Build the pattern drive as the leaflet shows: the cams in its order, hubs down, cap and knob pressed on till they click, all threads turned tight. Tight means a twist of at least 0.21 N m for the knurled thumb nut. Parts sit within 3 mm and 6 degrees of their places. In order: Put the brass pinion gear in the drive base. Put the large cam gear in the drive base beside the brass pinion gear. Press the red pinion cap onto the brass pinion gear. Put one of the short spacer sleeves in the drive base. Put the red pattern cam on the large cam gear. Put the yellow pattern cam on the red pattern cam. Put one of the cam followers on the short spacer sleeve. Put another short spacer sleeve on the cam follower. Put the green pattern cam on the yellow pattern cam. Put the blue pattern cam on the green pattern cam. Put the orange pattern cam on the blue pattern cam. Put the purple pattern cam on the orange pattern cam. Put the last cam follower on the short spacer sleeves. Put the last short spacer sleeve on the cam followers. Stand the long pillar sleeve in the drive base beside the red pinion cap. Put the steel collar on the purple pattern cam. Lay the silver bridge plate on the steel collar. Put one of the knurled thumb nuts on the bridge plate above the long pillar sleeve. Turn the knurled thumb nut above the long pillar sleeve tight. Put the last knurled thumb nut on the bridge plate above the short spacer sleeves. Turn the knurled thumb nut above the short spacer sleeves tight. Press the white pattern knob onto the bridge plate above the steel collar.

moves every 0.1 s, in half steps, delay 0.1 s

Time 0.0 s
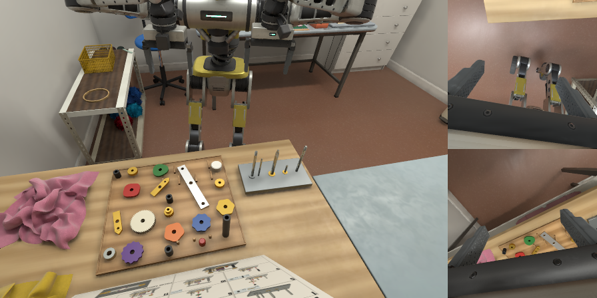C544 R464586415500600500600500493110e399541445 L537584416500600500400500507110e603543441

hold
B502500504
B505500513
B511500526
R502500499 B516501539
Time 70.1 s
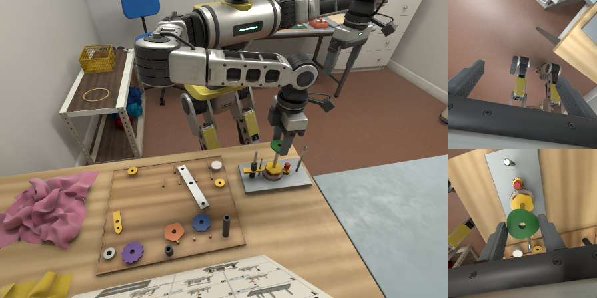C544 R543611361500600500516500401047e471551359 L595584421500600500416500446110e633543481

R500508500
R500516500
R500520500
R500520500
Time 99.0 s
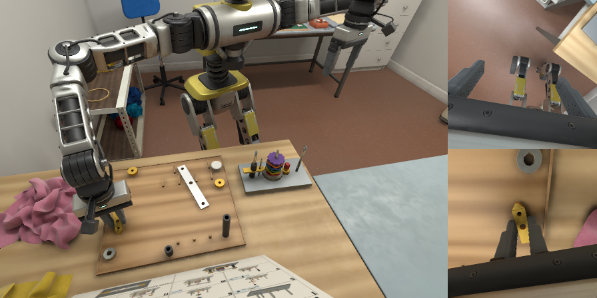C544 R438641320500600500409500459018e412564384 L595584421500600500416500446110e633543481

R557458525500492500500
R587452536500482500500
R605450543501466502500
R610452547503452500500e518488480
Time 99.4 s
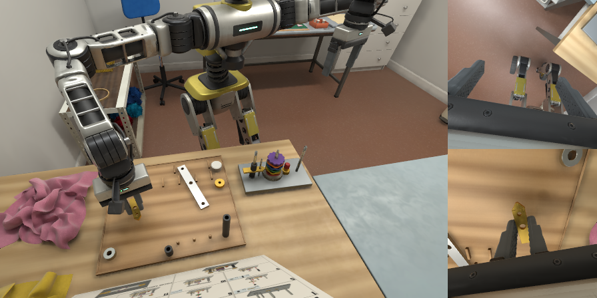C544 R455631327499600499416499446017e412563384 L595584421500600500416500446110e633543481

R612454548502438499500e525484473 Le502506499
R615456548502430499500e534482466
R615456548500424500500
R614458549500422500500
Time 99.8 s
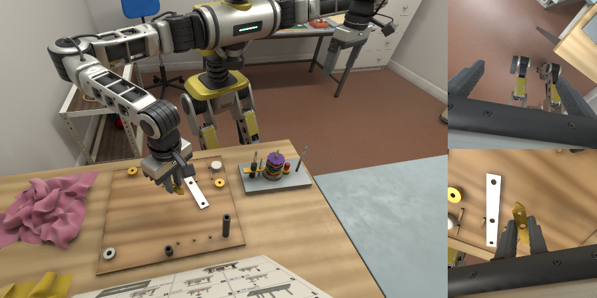C544 R480622337499600499453499412017e419560377 L595584421500600500416500446110e633544481

R614460549502426499500
R616462550502432499500
R616464550500444500500e585468454
R616466550500456500500
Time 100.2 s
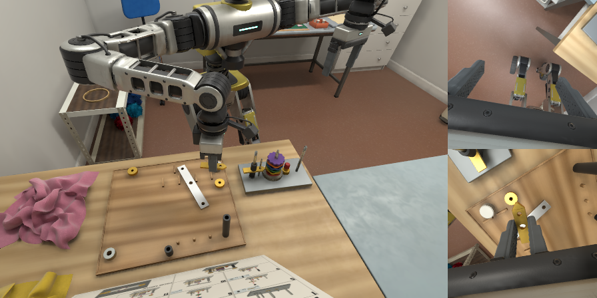C544 R505613348499600499503499400017e435554366 L595584421500600500416500446110e633544481

R612470548502472499500
R605480543502486499500
R574498531
R542514517
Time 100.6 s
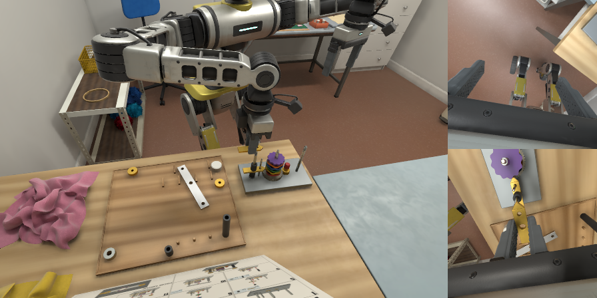C544 R525609357499600500517500401018e451551361 L595584421500600500416500446110e633544481

R516514506
hold
hold
hold
hold
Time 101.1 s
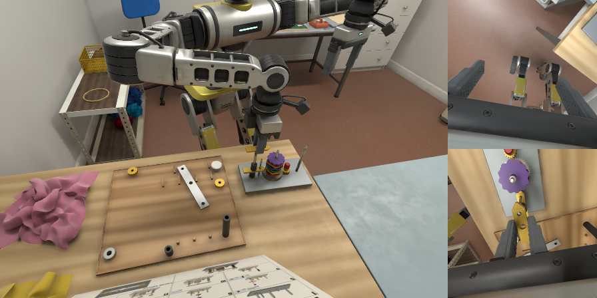C544 R528611358500600500516500401017e456551360 L595584421500600500416500446110e633544481

R500502500
R500506500
R500512500
R500514500
R500510500
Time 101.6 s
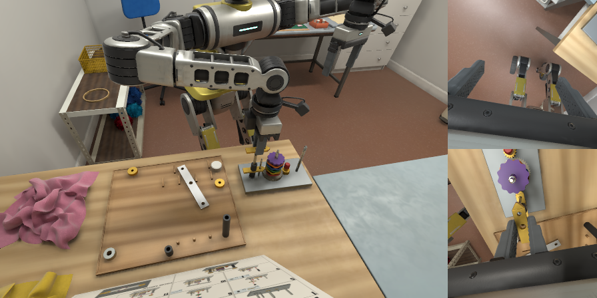C544 R528613358500600500516500401017e457552360 L595584421500600500416500446110e633544481

hold
hold
hold
R500512500
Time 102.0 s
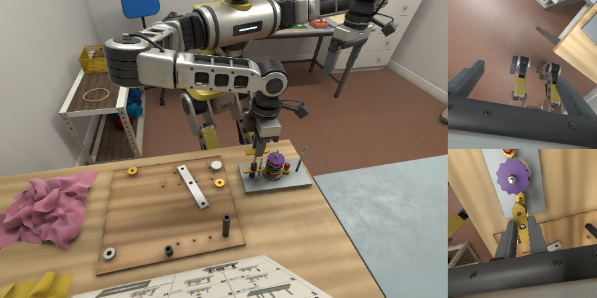C544 R528614358500600500516500401017e457552360 L595584421500600500416500446110e633544481

R500528500
R500542500e503512498
R500548500e503514498
R500540500e506514498
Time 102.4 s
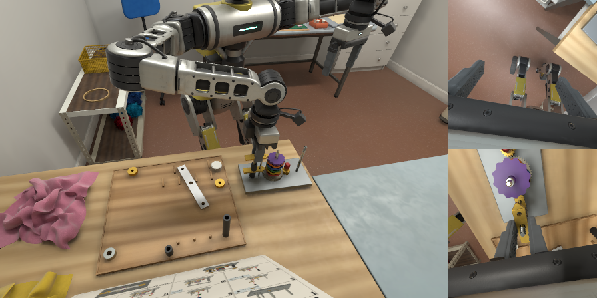C544 R528620358500600500516500401017e457554359 L595584421500600500416500446110e633544481

R500528500
R500512500
hold
R500500500
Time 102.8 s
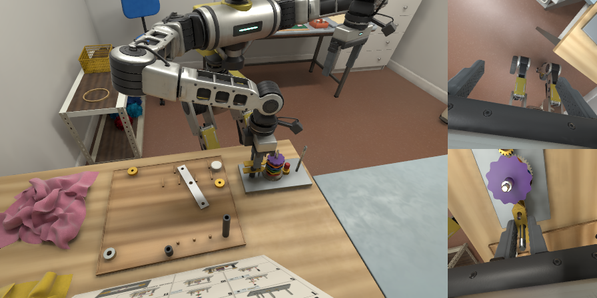C544 R528626358500600500516500401017e458557359 L595584421500600500416500446110e633544481

hold
R500500500500500500513
hold
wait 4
R500496500
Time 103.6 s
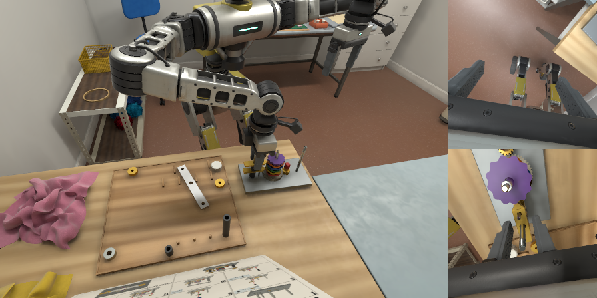C544 R528626358500600500516500401030e458557359 L595584421500600500416500446110e633544481

R500480500
R500458500
R500426500
R494406495
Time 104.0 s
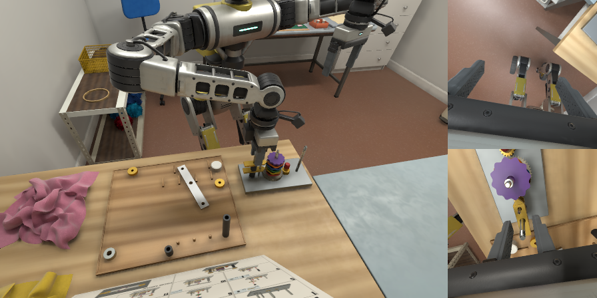C544 R528616358500600500516500401030e457553359 L595584421500600500416500446110e633544481

R463434462
R432478428
R415510411e437512515
R413522409e441512517
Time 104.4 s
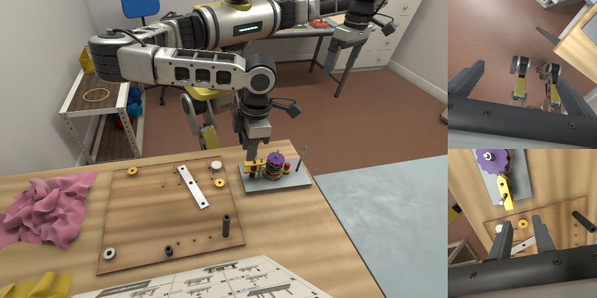C544 R516609345500600500516500401030e446552362 L595584421500600500416500446110e633544481

R416526410e448516517
R415530411500500500497e459520515
R415532411e471516511
R416536413
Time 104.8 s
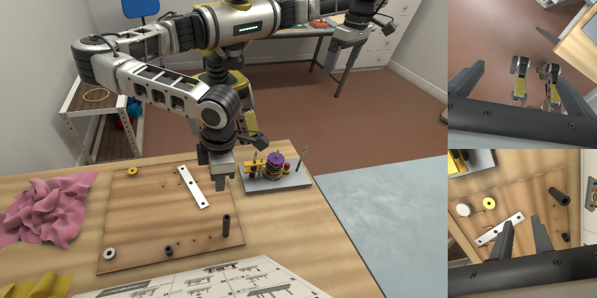C544 R499614328500600501516501401028e438555365 L595584421500600500416500446110e633544481

R418538413
R420544415
R426550420
R436552430
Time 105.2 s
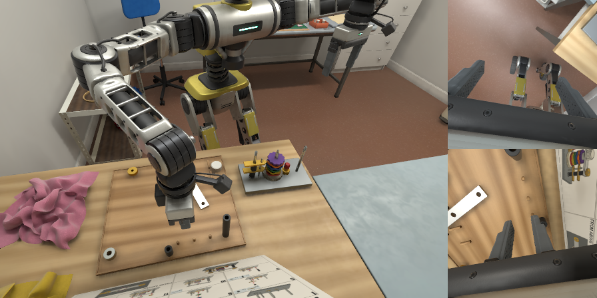C544 R481623309500600501516501401027e436559365 L595584421500600500416500446110e633544481

R456548453
R480542475
R496524491
R502508499
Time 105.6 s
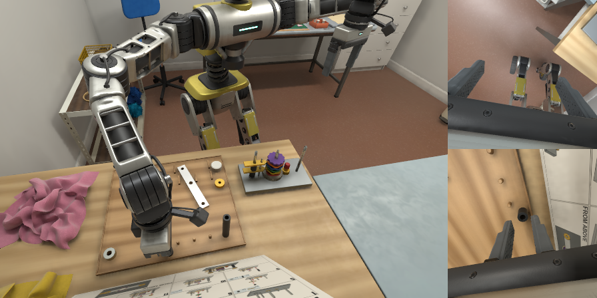C544 R473633301500600501516501401027e440563363 L595584421500600500416500446110e633544481

hold
hold
R500510500
R500522500
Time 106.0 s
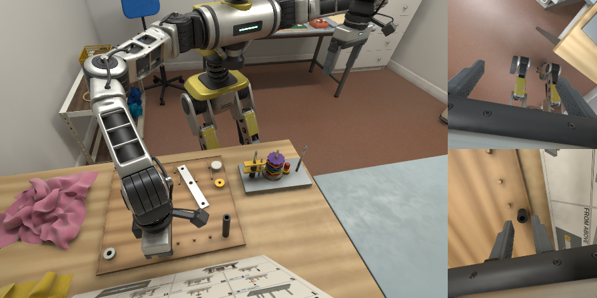C544 R473633301500600500516500401027e441564363 L595584421500600500416500446110e633544481

R500528500
R500528500
R502522499
R500514500
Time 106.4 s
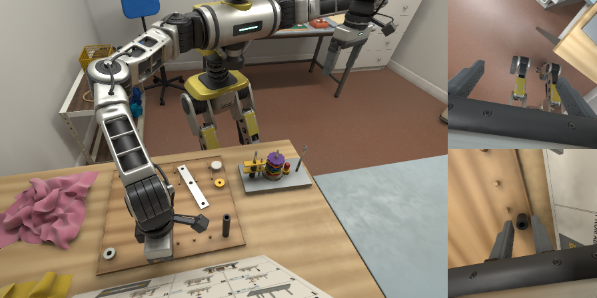C544 R473640301500600500516500401027e442566363 L595584421500600500416500446110e633544481

R500508500498500501500
R500502500498500501473
hold
hold
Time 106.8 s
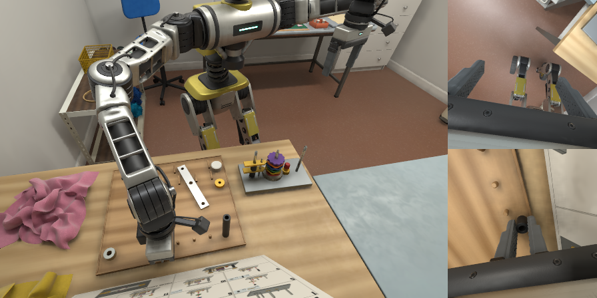C544 R473641301499600500516500401017e442567363 L595584421500600500416500446110e633544481

hold
R501496502
R503480505
R510460510
R529442531
